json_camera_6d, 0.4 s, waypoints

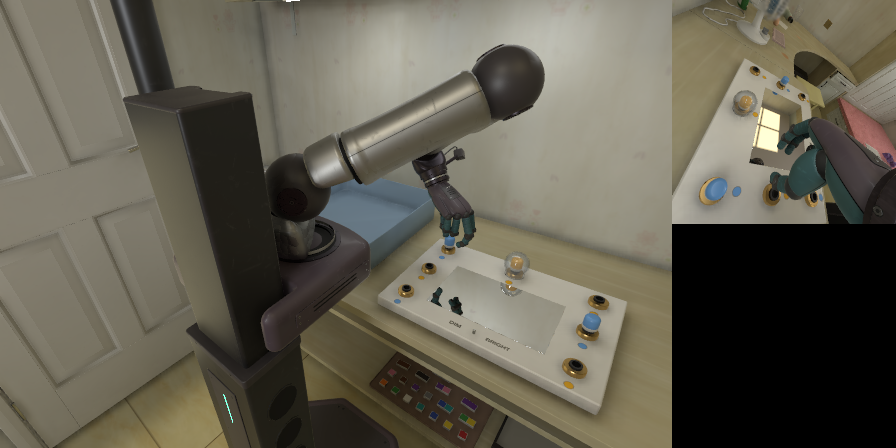R 290 31 881, 6 87 49, 51 40 -76, 35, tips 15 22 124, 24 72 125, 6 72 125, -10 40 66, -21 39 59. Base. Camera 606, -5 -87 -49
{"arm": {"position": [0.290, 0.031, 0.881], "rotation": [0.859, -0.296, 0.417, 0.508, 0.397, -0.765], "gripper": 0.035, "thumb": [0.015, 0.022, 0.124], "index": [0.024, 0.072, 0.125], "middle": [0.006, 0.072, 0.125], "ring": [-0.010, 0.040, 0.066], "little": [-0.021, 0.039, 0.059]}, "base": [0.000, 0.000, 0.000]}

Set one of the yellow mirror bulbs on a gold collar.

{"arm": {"position": [0.185, -0.021, 0.984], "rotation": [0.489, -0.454, 0.745, 0.870, 0.198, -0.451], "gripper": 0.035, "thumb": [0.015, 0.022, 0.124], "index": [0.024, 0.072, 0.125], "middle": [0.006, 0.072, 0.125], "ring": [-0.010, 0.040, 0.066], "little": [-0.022, 0.039, 0.059]}, "base": [0.000, 0.000, 0.000]}
